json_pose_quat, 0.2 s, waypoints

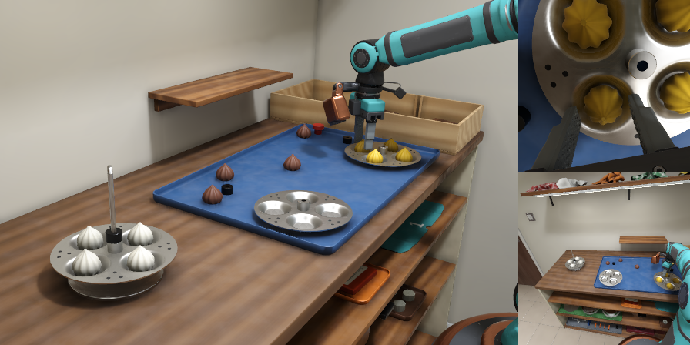R 593 -15 39, 0 0 -100, -86 51 0, 50. Camera -189 1239 492, 63 -69 -35, -73 -69 3
{"arm": {"position": [0.593, -0.015, 0.039], "rotation": [0.001, 0.495, -0.869, -0.001], "gripper": 0.050}}

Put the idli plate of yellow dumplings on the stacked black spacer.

{"arm": {"position": [0.585, -0.016, 0.069], "rotation": [0.001, 0.494, -0.869, 0.003]}}
